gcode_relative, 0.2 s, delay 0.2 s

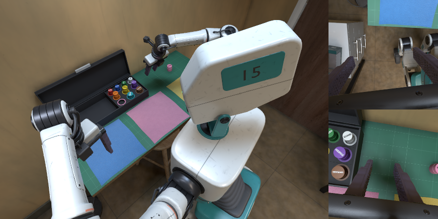R 573 -272 894, 41 -8 -91, -18 -98 0, 46. L 305 318 1067, 0 0 -100, 0 -100 0, 128. Base. Camera -20 366 1646, 38 -48 -79, -80 -60 -2

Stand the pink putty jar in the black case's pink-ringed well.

T1 G91 G1 X-1.8 Y-40.4 Z-0.1
